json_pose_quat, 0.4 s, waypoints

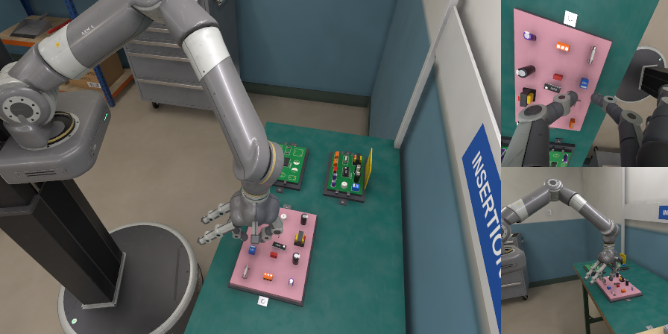R 550 -227 81, -7 2 -100, -99 13 7, 23, tips 0 -24 176, 30 125 157, 0 22 178, -30 125 157. Camera 539 -675 811, 2 69 -73, 100 -8 -4
{"arm": {"position": [0.550, -0.227, 0.081], "rotation": [0.019, 0.658, -0.752, -0.031], "gripper": 0.023, "thumb": [0.000, -0.024, 0.176], "index": [0.030, 0.125, 0.157], "middle": [0.000, 0.022, 0.178], "ring": [-0.030, 0.125, 0.157]}}

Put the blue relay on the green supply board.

{"arm": {"position": [0.546, -0.238, 0.067], "rotation": [0.021, 0.572, -0.820, -0.027], "thumb": [0.000, -0.025, 0.176]}}
